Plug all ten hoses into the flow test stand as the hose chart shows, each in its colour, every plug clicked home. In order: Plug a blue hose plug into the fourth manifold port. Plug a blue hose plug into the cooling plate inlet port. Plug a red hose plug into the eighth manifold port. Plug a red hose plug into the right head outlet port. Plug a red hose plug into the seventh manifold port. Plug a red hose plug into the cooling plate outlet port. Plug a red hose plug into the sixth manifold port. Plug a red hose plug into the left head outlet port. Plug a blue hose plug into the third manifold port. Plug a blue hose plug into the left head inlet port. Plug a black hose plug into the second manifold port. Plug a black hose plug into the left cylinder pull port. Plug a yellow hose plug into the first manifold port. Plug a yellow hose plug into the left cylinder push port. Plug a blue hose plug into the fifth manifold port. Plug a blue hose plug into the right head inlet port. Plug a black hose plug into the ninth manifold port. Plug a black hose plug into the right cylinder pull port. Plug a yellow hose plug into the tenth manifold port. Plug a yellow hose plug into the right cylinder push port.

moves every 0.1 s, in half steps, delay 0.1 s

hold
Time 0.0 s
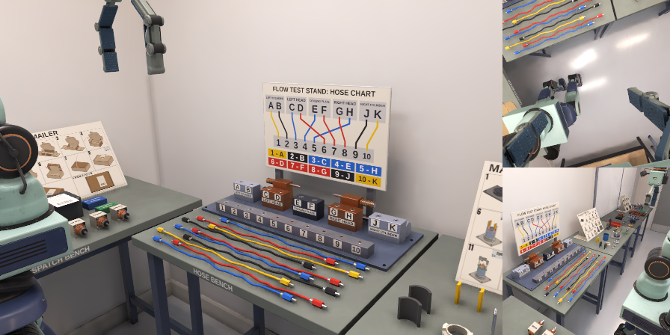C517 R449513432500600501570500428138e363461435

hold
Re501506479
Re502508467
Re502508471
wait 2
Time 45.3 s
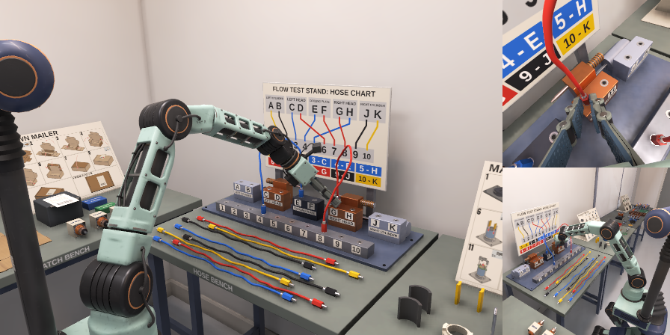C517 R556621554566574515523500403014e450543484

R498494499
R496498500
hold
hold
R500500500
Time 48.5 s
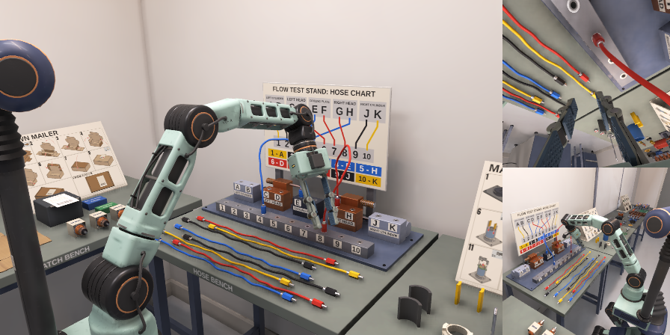C517 R542617505524585452589500545037e464545476

R503542479471448477500
R502542486480462482500
R499540493488474488500
R499524497494488495500
hold
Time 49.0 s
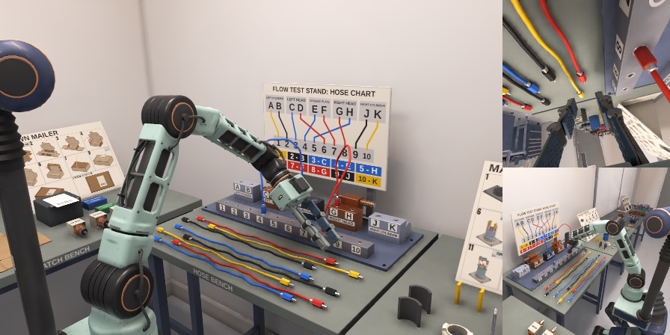C517 R542627500556567451566500575037e453539475

hold
hold
R498520504500498500485
R498538504500496500500
R498542504
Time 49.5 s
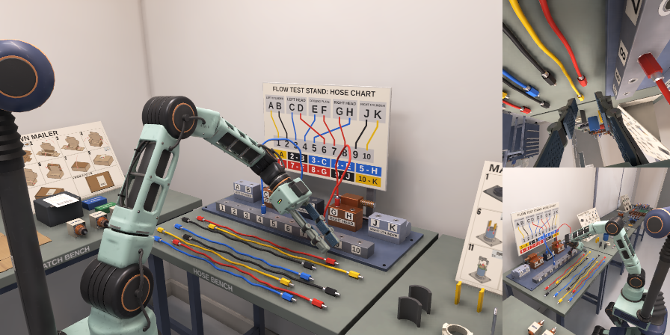C517 R542632501556567451565500576026e454540476

R499536502
R500530500
R500522500
R500512500
hold
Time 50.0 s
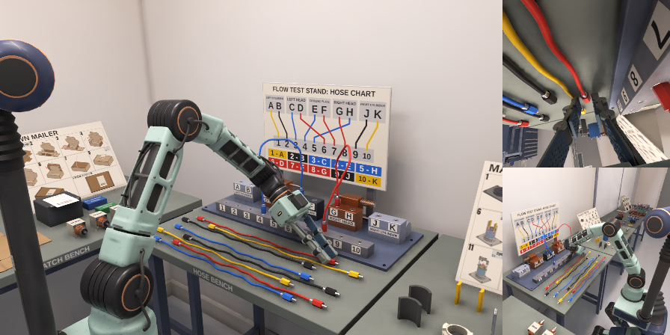C517 R542638501557566451565500576022e455542479

R500508500502500501477
hold
hold
hold
hold
hold
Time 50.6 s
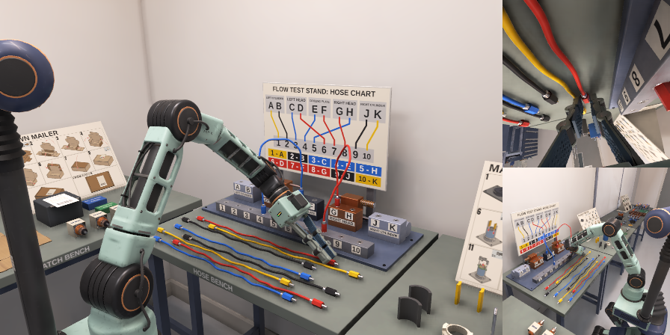C517 R542638501557566451565500576014e455542479

hold
hold
R500480504506504505500
R500454504514512513500
R494432504527528526500
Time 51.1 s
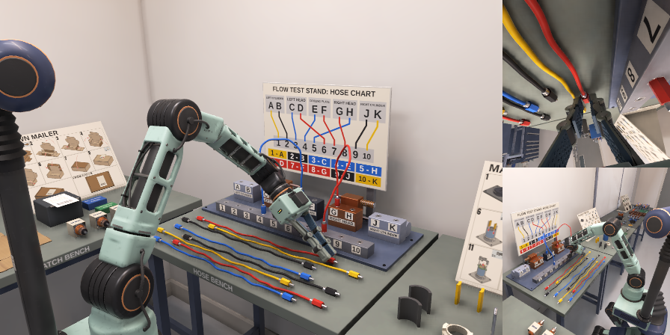C517 R542635501554569452567500575014e455542478

R487432509540542537500
R481442513551550537500
R476456513556552536500
R475462515561550531500
R475468519563550526500
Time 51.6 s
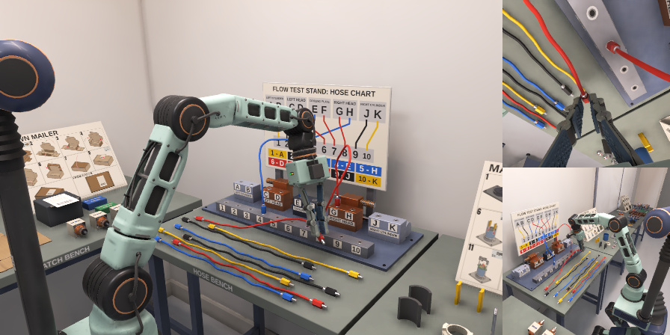C517 R537620505511596476591499541014e461539467

R475474530568552519500
R478480543570552511500
R483488563569552504500
R490498582566550500500
R498512583558544494500
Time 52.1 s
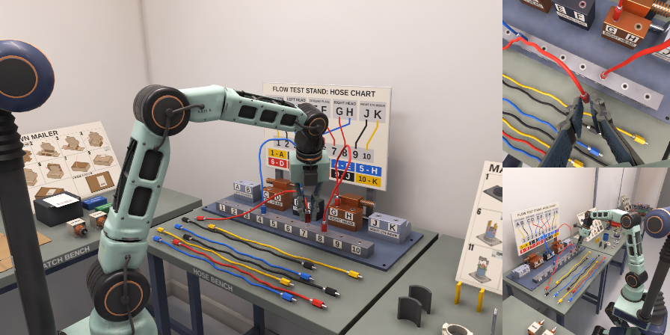C517 R532614520505590542599500488014e452531450

R503526572549536490500
R504534553535526492500
R505536531522518495500
R502524514511510496500
hold
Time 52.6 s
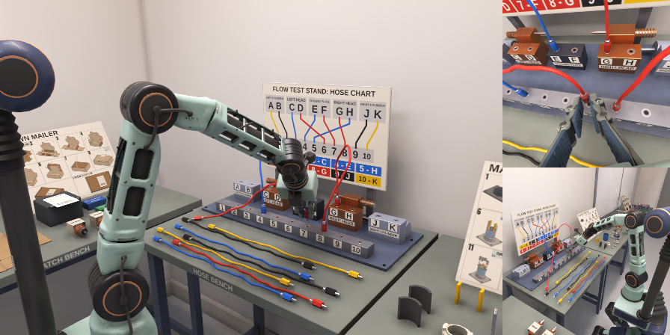C517 R533621532521575563594501467014e450530448

R498500499
hold
hold
hold
hold
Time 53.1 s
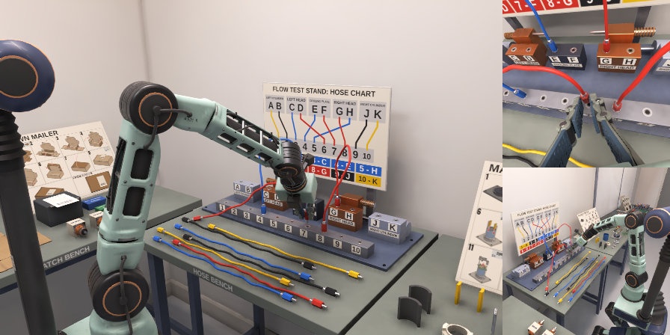C517 R533622532523574563594500466014e449530448

hold
hold
hold
hold
hold
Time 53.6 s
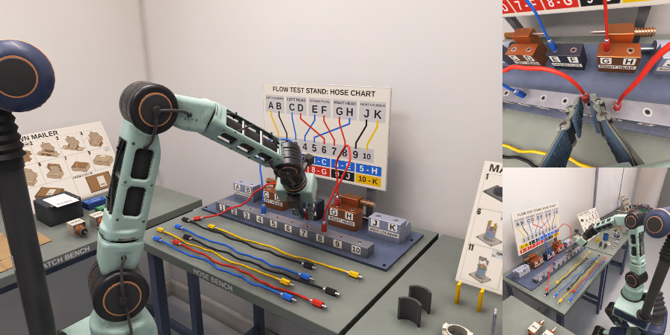C517 R533622532522574563594500466014e450530448

hold
R499504497504500497500
R499508493504500495500
R501508494
R501506498
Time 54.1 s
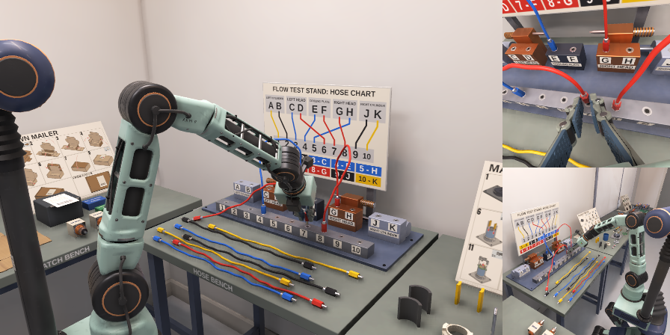C517 R533623531524573564594499466014e449530447

R500508500
R500508500
R500512500
R500516500
R500524500
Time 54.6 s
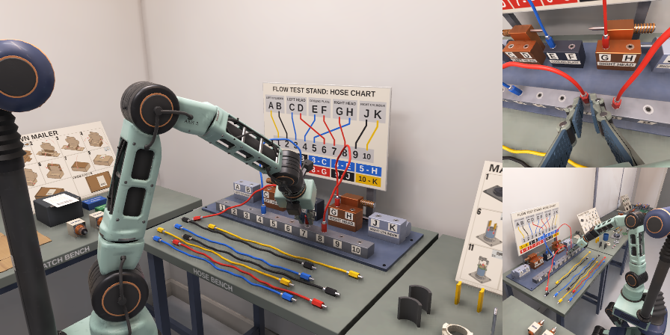C517 R533625531524573564594499466014e450530447

R500534500
R498536499
R498538499
hold
hold
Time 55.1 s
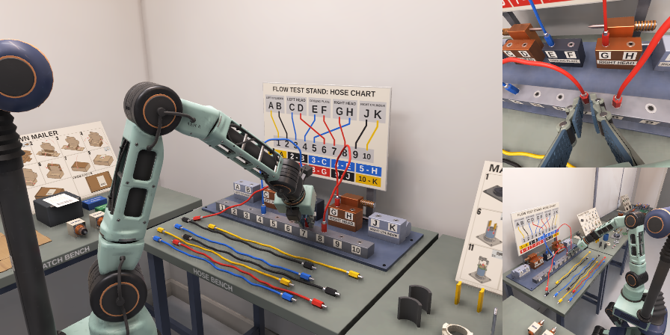C517 R533628531525570566594498466014e452530447

R498516499
R498506499
R498496499
R498492499
R498494499
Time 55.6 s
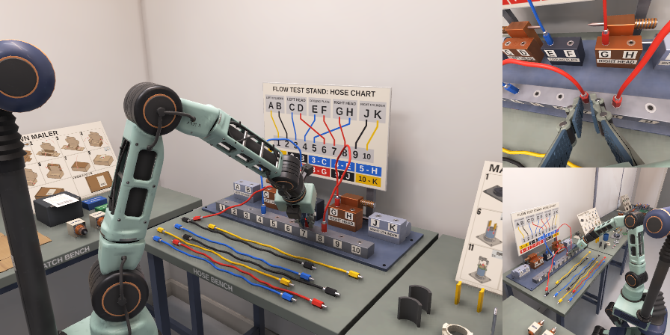C517 R533628531524573564594499466014e451530448

R498498499
hold
hold
hold
R498500499502500501510
R498500499502500501508
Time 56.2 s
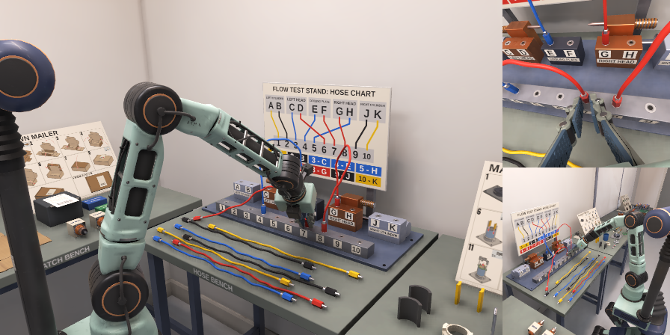C517 R533628531524573564594499466014e451530448

R500500500500500500500
hold
R495490491
R486472478497502501500
R471460477492508503525
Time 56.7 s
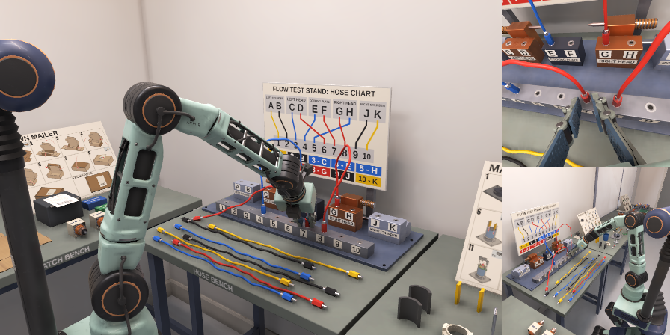C517 R532627530524573564594499466022e450530447

R452458493485516508500
R440460505480522510500
R438466515476526513500
R440474524475528515500
R443482532473528514500
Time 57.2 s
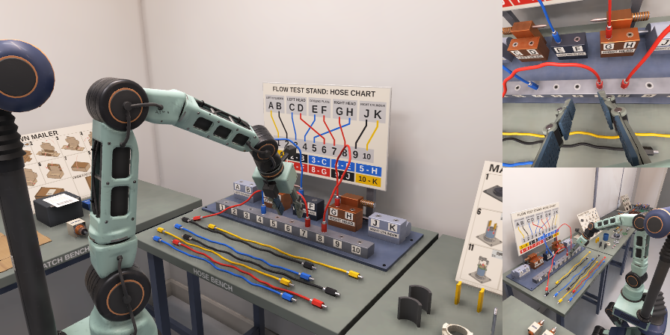C517 R519616529527583549588500452047e436527443

R433482539471532519500
R419482550469542527500
R406484562467548533500
R399490567469548538500
R400498570472546540500
